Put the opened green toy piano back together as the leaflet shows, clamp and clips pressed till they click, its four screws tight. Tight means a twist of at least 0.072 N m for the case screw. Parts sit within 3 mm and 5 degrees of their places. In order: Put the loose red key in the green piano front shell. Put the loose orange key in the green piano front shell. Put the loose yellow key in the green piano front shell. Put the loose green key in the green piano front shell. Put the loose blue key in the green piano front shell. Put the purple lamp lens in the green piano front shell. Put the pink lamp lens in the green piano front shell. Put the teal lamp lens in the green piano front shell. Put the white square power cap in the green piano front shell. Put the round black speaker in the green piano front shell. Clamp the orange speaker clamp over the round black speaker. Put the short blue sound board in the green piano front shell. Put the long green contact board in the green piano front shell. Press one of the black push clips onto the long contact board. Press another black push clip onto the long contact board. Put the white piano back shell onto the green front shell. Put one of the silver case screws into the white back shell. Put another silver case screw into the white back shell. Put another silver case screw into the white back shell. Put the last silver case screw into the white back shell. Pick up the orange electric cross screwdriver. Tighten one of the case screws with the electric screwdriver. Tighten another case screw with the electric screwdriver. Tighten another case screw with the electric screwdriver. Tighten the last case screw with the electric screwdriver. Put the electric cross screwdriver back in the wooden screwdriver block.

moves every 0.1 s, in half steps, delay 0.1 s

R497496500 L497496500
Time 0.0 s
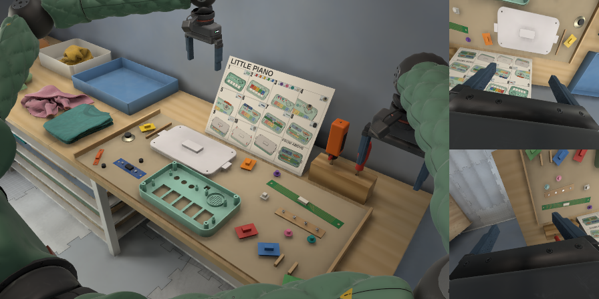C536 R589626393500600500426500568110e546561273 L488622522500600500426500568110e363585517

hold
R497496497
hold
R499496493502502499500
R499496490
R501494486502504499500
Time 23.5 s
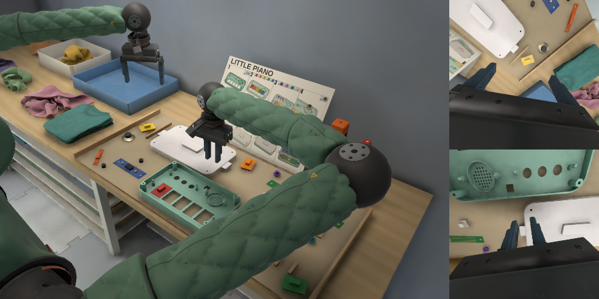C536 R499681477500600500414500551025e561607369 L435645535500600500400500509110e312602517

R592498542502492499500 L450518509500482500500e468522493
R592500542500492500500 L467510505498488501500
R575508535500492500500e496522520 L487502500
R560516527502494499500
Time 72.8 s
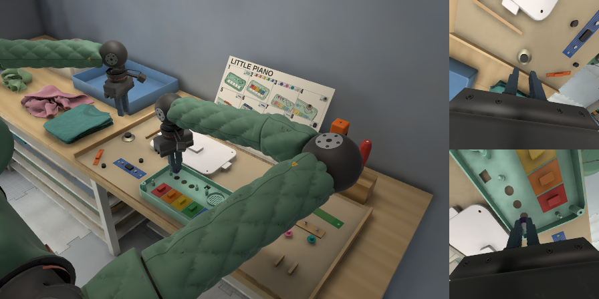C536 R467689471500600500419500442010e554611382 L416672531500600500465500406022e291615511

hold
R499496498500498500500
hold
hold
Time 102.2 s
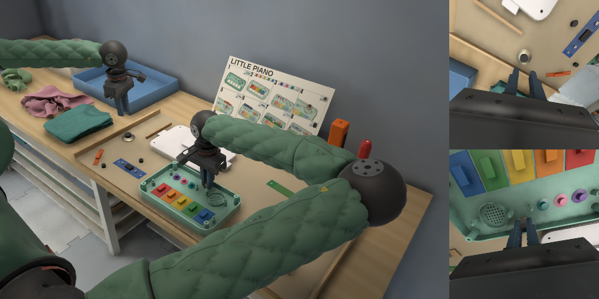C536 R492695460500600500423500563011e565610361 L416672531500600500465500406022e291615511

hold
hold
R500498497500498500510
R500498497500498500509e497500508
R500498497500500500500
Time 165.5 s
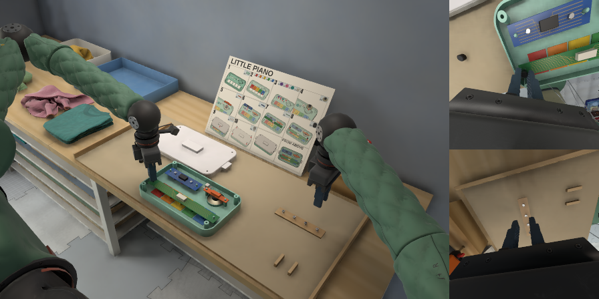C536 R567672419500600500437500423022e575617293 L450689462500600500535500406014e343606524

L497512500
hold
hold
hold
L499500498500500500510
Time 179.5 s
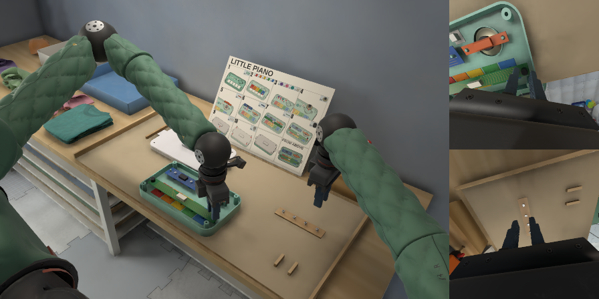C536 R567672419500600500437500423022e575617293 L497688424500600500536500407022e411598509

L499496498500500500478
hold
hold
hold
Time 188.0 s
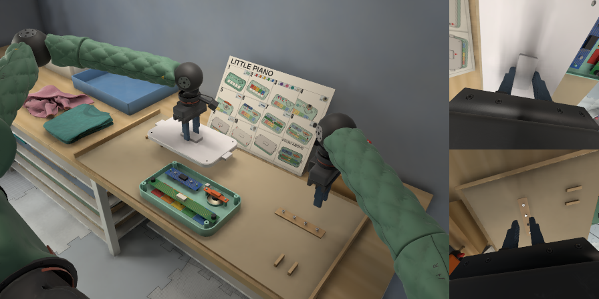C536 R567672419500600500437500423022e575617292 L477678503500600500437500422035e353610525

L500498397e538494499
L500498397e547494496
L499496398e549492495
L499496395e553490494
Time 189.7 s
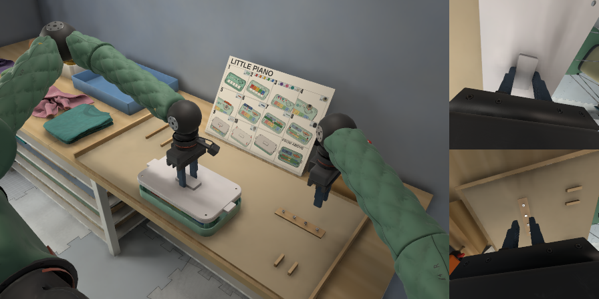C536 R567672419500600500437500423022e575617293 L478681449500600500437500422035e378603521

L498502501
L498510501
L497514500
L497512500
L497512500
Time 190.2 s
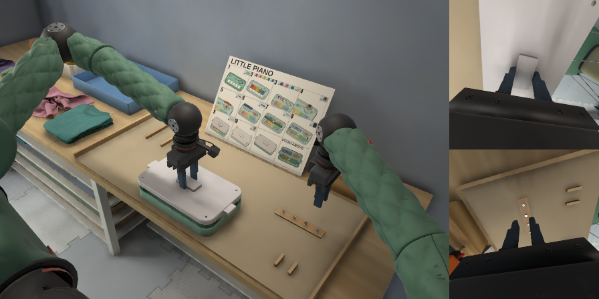C536 R567672419500600500437500423022e575617293 L478683449500600500437500422035e378605522

L497512500
L497512500
L497510500
hold
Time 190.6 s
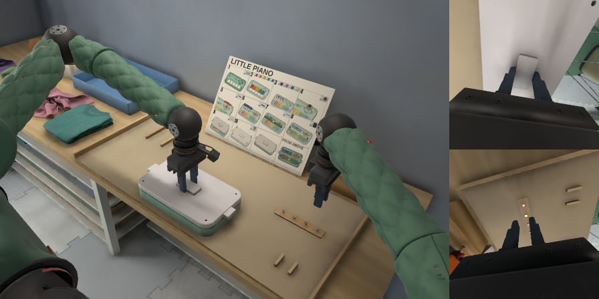C536 R567672419500600500437500423022e575617293 L478686450500600500437500422035e378607522

L497500500
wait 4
L499500498
hold
hold
hold
L497500500500500500510
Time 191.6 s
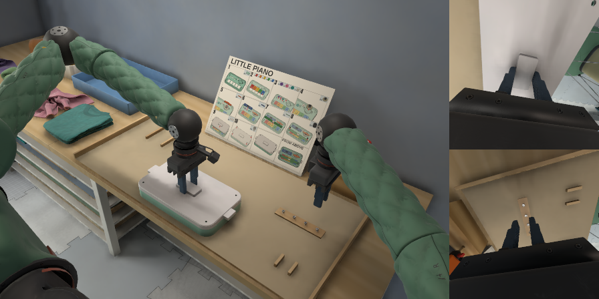C536 R567672419500600500437500423022e575617293 L478687449500600500437500422035e379607522

L497500500500500500508
hold
hold
hold
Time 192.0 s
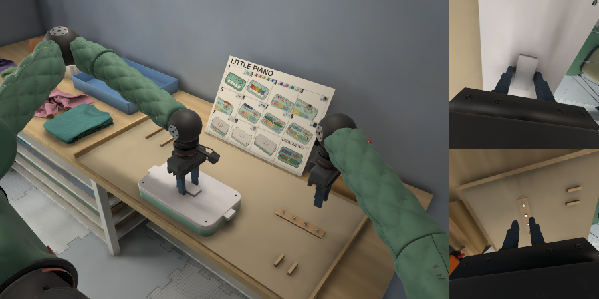C536 R567672419500600500437500423022e575617293 L478688449500600500437500422043e379607522

hold
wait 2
R490500506 L496484501
R478506517 L492468507
R460514530 L476454524e463484503
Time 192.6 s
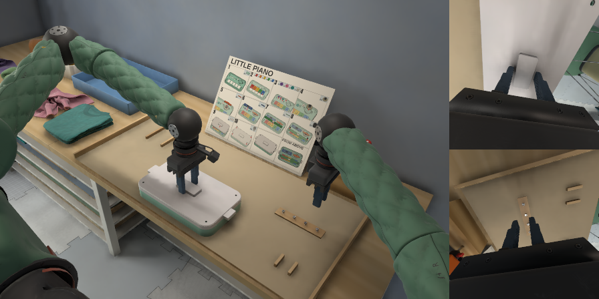C536 R566673420500600500437500423022e575617293 L478686450500600500437500422043e378607522

R446522541 L456452541e434486507
R437526549 L439466558e410500512
R435530551 L430482569e400516512
R444536543 L425488575e394520509
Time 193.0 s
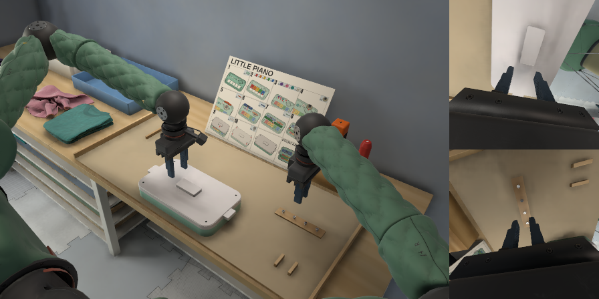C536 R554678429500600500437500423022e576618303 L468678460500600500437500422043e364604523

R461540528 L425490575e393522505
R479532513 L427488571e397524500
R491522505 L425488573e395526495
R497508500 L424488574e394526491
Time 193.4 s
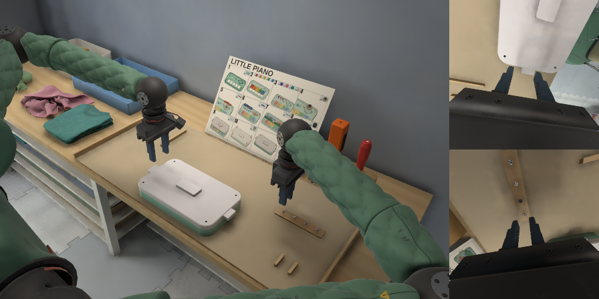C536 R547686434500600500437500423022e576619312 L453676476500600500437500422043e340608524

R499500498 L425490573e406526486
L425490575e403526483
L427490574
L425488575
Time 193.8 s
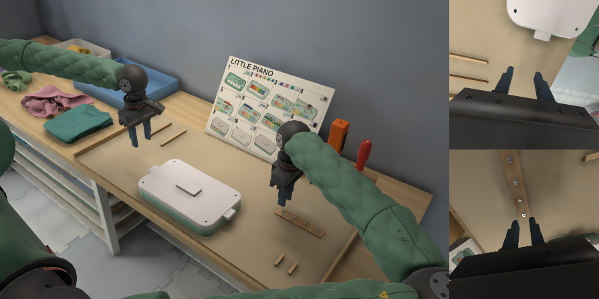C536 R547687435500600500437500423022e577620312 L436674492500600500437500422043e316613521

L428488573
L434490565e432522477
L442492555
L460492540
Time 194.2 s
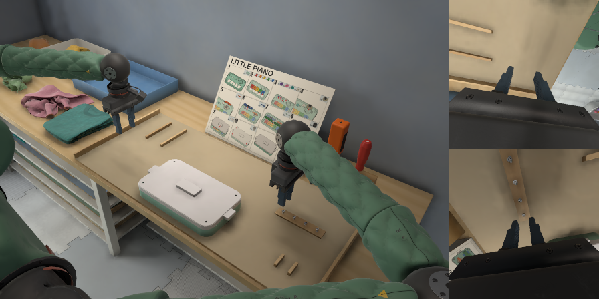C536 R547687435500600500437500423022e577620312 L421673508500600500437500422043e297619515

L476494524
hold
L496496501
hold
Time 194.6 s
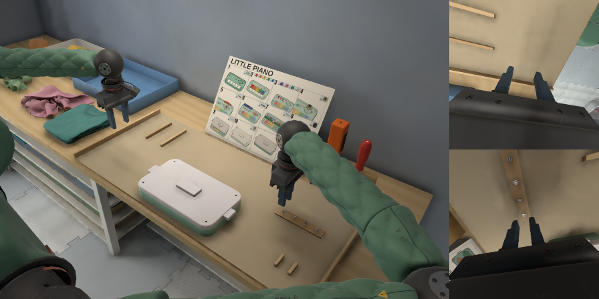C536 R547687435500600500437500423022e577620312 L417672512500600500437500422043e290622512

hold
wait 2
L502496496
L503494495
hold
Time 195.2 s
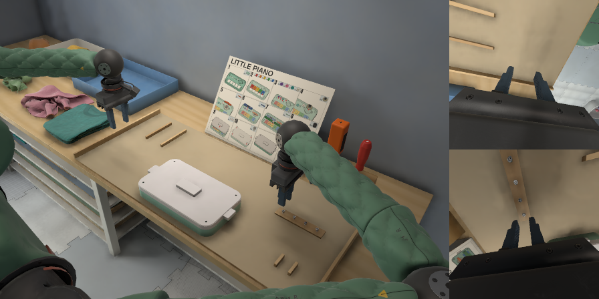C536 R547687435500600500437500423022e577620312 L416672512500600500437500422043e290622512

hold
hold
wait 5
R502512496
R502526496
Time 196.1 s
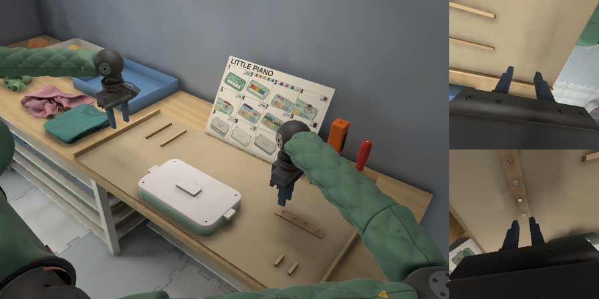C536 R547687435500600500437500423022e577620312 L417672512500600500437500422043e291622512

R502536496
R500538497e502516511
R500532497
R500520497
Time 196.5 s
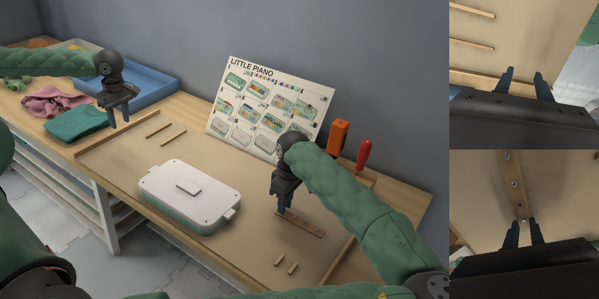C536 R547695434500600500437500423022e577623312 L417672512500600500437500422043e291622512

R500508497
hold
R499498498500500500497
R499498498500500500497
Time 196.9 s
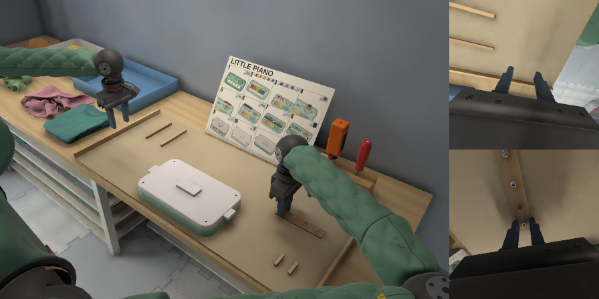C536 R548697434500600500437500423022e577624313 L417672512500600500437500422043e291622512

R500498497500500500497
hold
R500496497500500500497
hold
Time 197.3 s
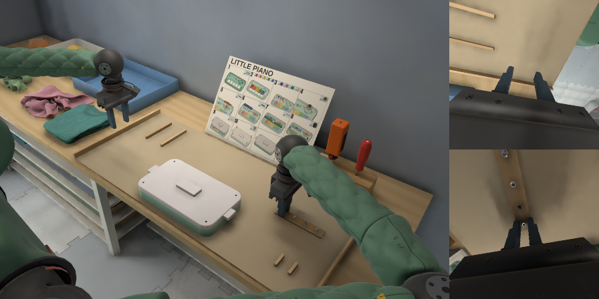C536 R547697434500600500437500423013e577624313 L417672512500600500437500422043e291622512

R500498497500500500497
R500498497
R500498497500500500497
hold
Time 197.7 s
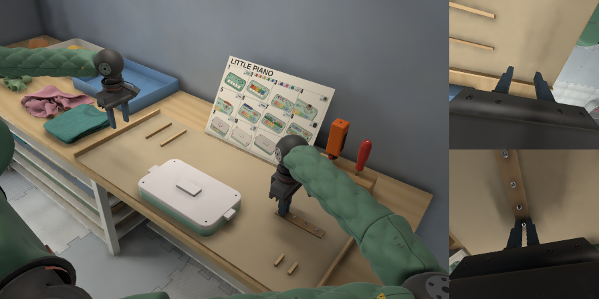C536 R547697434500600500437500423009e577624313 L417672512500600500437500422043e291622512

hold
hold
R499480498
R499462498
R500442497
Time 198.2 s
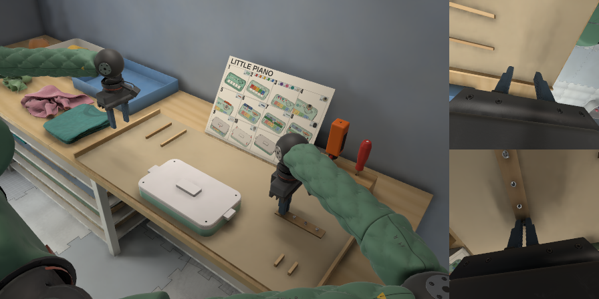C536 R547695434500600500437500423008e577624313 L417672512500600500437500422043e291622512

R499430498e497474503
R483424502e495468515
R463430506e496470520
R434454512e496476535
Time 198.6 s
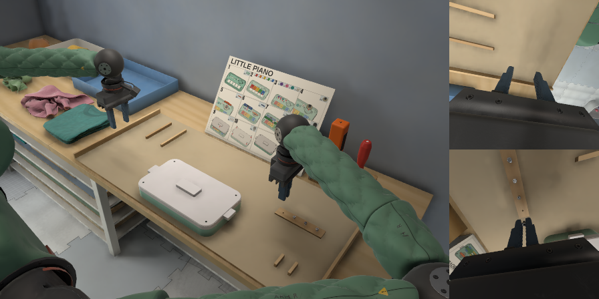C536 R545681435500600500437500422008e576618312 L417672512500600500437500422043e291622512

R411478516e495484555
R395492519e494490566
R394496521e492490570
R392496519e490488572
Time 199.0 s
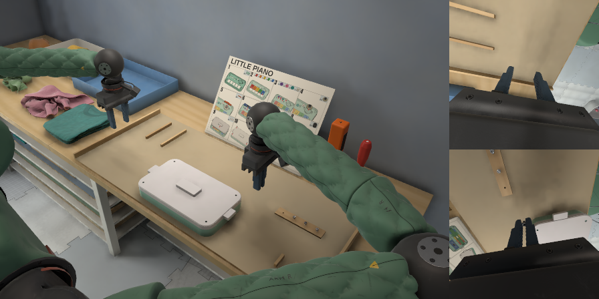C536 R525676439500600499437500423008e575613322 L417672512500600500437500422043e291622512

R392496519e487490577 L502496496502502499500
R392498519e484494582
R394500518501500502500e480494584 L500496497500500500500
R392498519e477492586 L500496497
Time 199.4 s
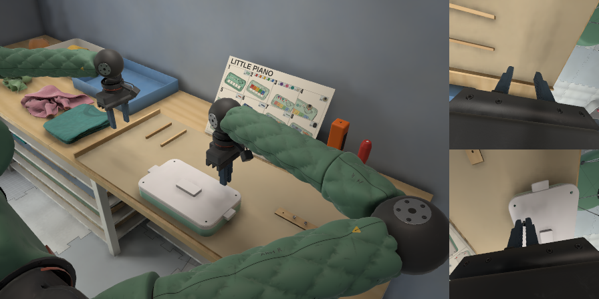C536 R502676444500600500437500423008e572610337 L417672512500600500436500423043e291622512

R392498519e472492590
R394498521e468492594
R394496521e463494595
R391496520e457494598
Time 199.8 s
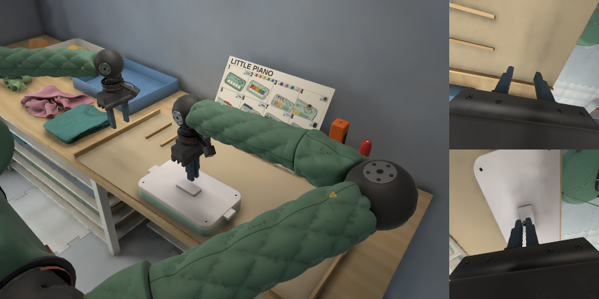C536 R479676449500600500437500423008e566606355 L417672512500600500437500423043e291622512

R394498518e453494593
R394498518e449492591
R399500518
R415512515
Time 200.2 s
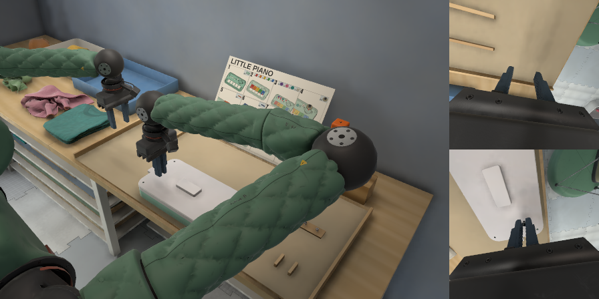C536 R456676453500600500437500423008e556603375 L417672512500600500437500423043e291622512

R435524511
R463530506
R486526499
R497514497
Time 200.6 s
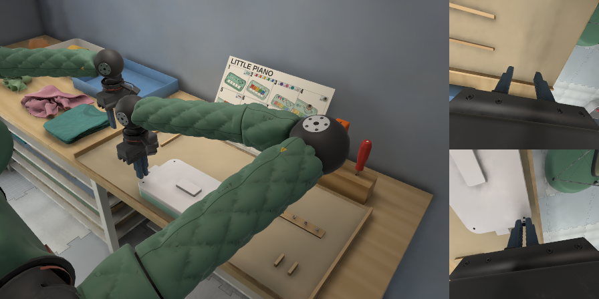C536 R444682456500600500437500423008e548605388 L417672512500600500437500423043e291622512

hold
hold
hold
hold
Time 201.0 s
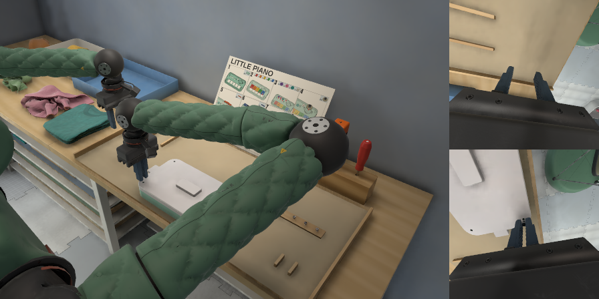C536 R444683456500600500437500423008e548606389 L417672512500600500437500423043e291622512

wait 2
R500502497
R502508499
R502510499
R502510499
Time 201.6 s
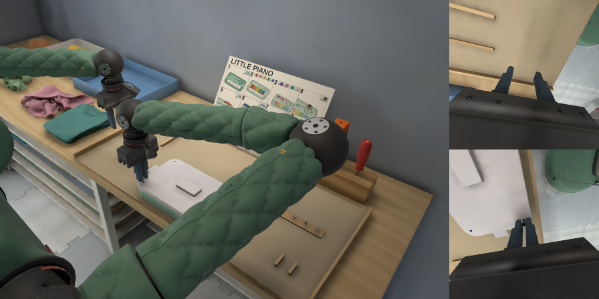C536 R444684456500600500437500423008e548607389 L417672512500600500437500423043e291622512

R500510497
R500508497
Re497502505
hold
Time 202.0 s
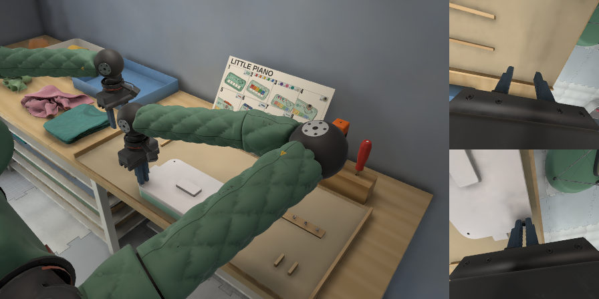C536 R444687456500600500437500423008e548609389 L417672512500600500437500423043e291622512

hold
hold
R500498497500500500508
hold
hold
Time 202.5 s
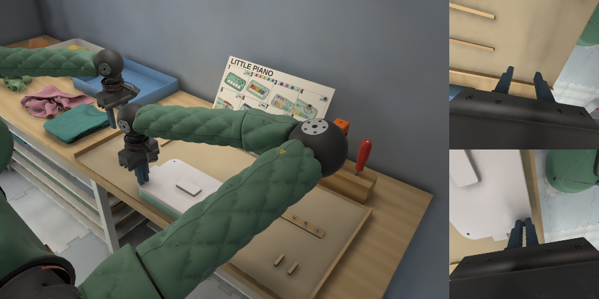C536 R444687456500600500437500423008e548608389 L417672512500600500437500423043e291621512

hold
hold
hold
R502482499
R507468496
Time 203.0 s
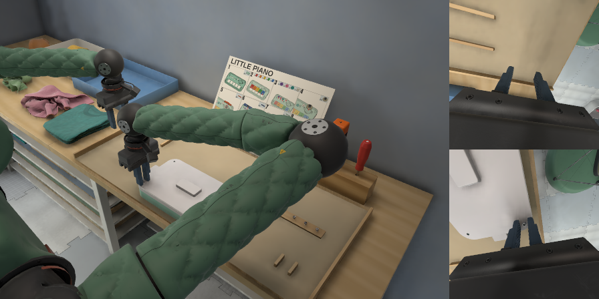C536 R444687456500600500437500423016e548608389 L417672512500600500437500423043e291621512

R532466488
R561478482
R587488478e548506430
R601494473
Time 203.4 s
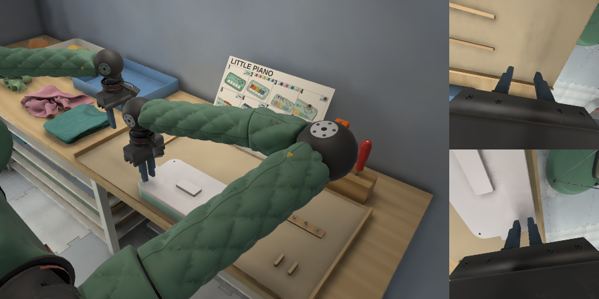C536 R451682454500600500437500423016e552606382 L417672512500600500437500423043e291621512

R609496470
R609498470
R607498471e540514412
R608498473e536512410
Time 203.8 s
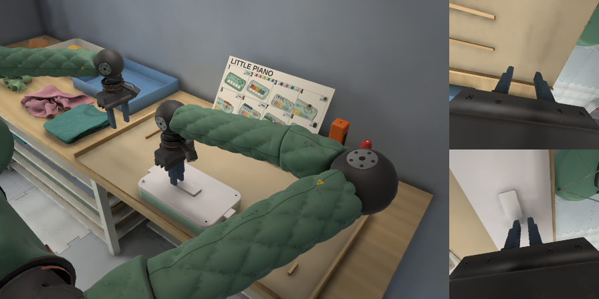C536 R473681449499600500437500422016e564608363 L417672512500600500437500423043e291621512

R608496473e532516414
R608498472500500500503e527520418
R610498471e523518419
R607498471
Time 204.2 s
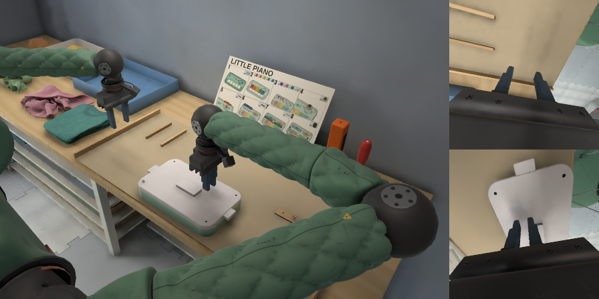C536 R497681443499600500437500422016e571611342 L417672512500600500437500423043e291621512

R608496472500500497500
R607498471
R609498470e509514434
R607498471e506510439
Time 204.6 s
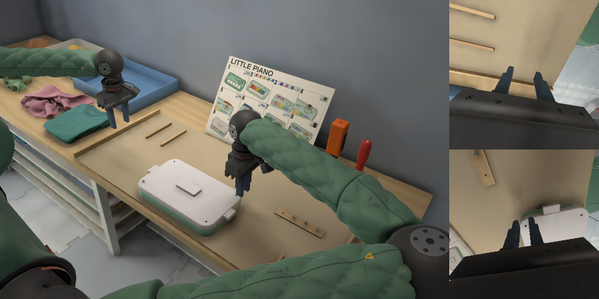C536 R521681437500600500437500422019e575615324 L417672512500600500437500423043e291622512

R608496472e506516442
R604498474e504516452
R594506474e503516461
R571514481e503520476
